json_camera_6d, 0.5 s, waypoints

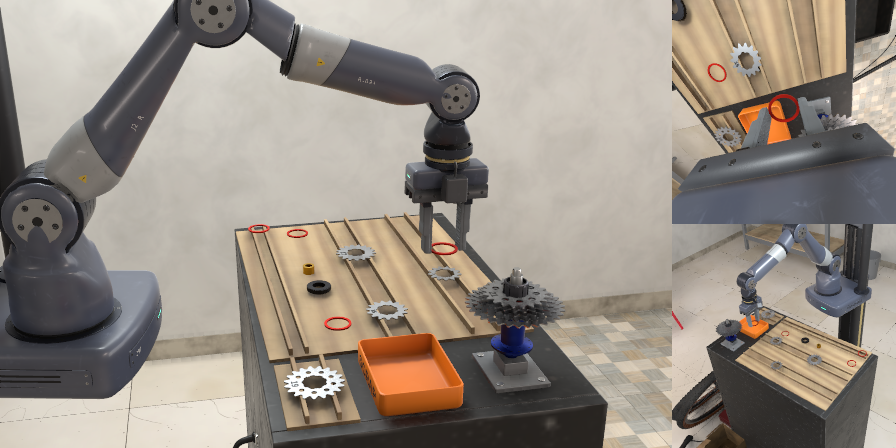R 159 27 1217, 1 93 36, 98 -8 20, 42. Base. Camera 624, -1 -93 -36
{"arm": {"position": [0.159, 0.027, 1.217], "rotation": [-0.212, -0.352, 0.912, 0.977, -0.081, 0.196], "gripper": 0.042}, "base": [0.000, 0.000, 0.000]}

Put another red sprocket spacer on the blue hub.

{"arm": {"position": [0.234, 0.035, 1.124], "rotation": [-0.212, -0.359, 0.909, 0.977, -0.084, 0.195], "gripper": 0.032}, "base": [0.000, 0.000, 0.000]}
